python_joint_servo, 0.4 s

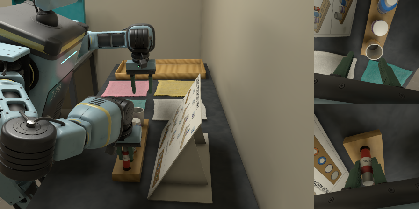R joints 103 60 -96 131 -98 63 -20, 362 -176 80, 0 34 -94, -100 0 0, 23. L joints 107 36 -76 123 91 -101 -4, 391 123 194, 1 -1 -100, -100 1 -1, 55. Torso joints 432. Base. Camera 520 -1004 624, -6 91 -40, 100 5 -2
right.servo_j([1.793, 1.054, -1.674, 2.290, -1.703, 1.106, -0.349])
right.gripper.move(0.023)
left.servo_j([1.871, 0.624, -1.321, 2.147, 1.584, -1.768, -0.066])
left.gripper.move(0.055)
torso.move(0.432)
base.move(0.000, 0.000, 0.000)

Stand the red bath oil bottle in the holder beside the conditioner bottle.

right.servo_j([1.773, 1.050, -1.682, 2.280, -1.725, 1.092, -0.353])
right.gripper.move(0.020)
